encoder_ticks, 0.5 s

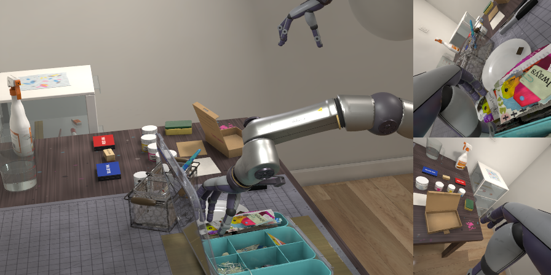R joints 12 -2 103 -36 41 27, 432 -492 337, 0 0 -100, 90 -43 0, 106, tips 16 -12 136, 28 115 137, 5 116 138, -18 116 134. L joints 2 63 43 18 44 -84, 748 213 72, 30 7 -95, -47 88 -8, 54, tips 16 -16 136, 26 -86 138, 5 -87 137, -15 -87 134. Camera 777 1694 873, -1 -93 -36, -100 3 -4
2189,2031,3216,1633,2512,2352,106,16,-12,136,28,115,137,5,116,138,-18,116,134,2065,2766,2532,2254,2550,1090,54,16,-16,136,26,-86,138,5,-87,137,-15,-87,134

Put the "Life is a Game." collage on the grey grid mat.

2189,2031,3216,1633,2512,2352,106,16,-12,136,28,115,137,5,116,138,-18,116,134,2065,2766,2532,2253,2550,1090,40,17,-25,137,25,-79,138,5,-80,137,-14,-77,134
